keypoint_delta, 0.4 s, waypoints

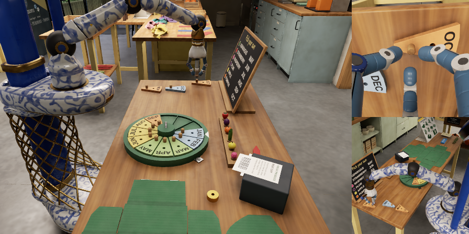R 107 469 1268, 1 100 0, 82 0 -58, 24, tips 0 -20 146, 17 10 146, -17 10 146. Base. Camera 527, 0 50 87, 100 0 0

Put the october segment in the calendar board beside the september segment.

R499510499499500503506499496t500501500i499500500m501500500 B500500500
